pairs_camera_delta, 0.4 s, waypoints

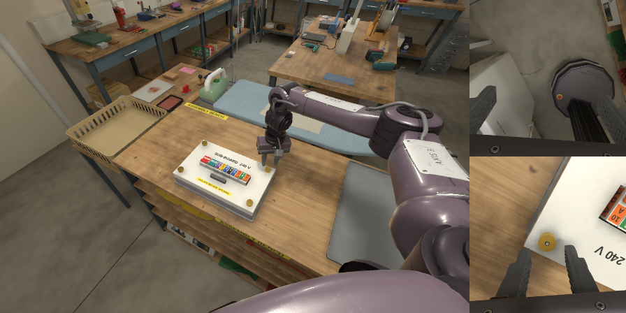R 135 21 781, 0 66 75, -100 6 -6, 36. L -512 200 323, 0 66 75, 84 -41 36, 110. Base. Head -21 49. Camera 1596, 0 -66 -75

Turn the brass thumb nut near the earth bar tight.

R: position x=+10 y=+2 z=-89 rotation rx=+0.3 ry=-15.5 rz=-17.8 grip=+57 | L: position x=+0 y=+1 z=-1 rotation rx=+0.1 ry=+0.0 rz=+0.0 | base forward=+0 left=+0 turn_left=+0.0
